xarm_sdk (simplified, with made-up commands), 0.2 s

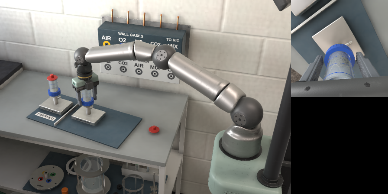R 737 -144 960, 0 0 -100, -63 -78 0, 67. Base. Camera 130 1151 1890, 21 -81 -54, -97 -25 1
arm.set_servo_cartesian([736.8, -144.3, 959.6, -179.9, 0.1, -39.1])
arm.set_gripper_position(519)
base.move(0.0, 0.0, 0.0)

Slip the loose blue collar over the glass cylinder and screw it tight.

arm.set_servo_cartesian([736.7, -144.4, 959.7, -179.9, 0.1, -39.2])
arm.set_gripper_position(357)
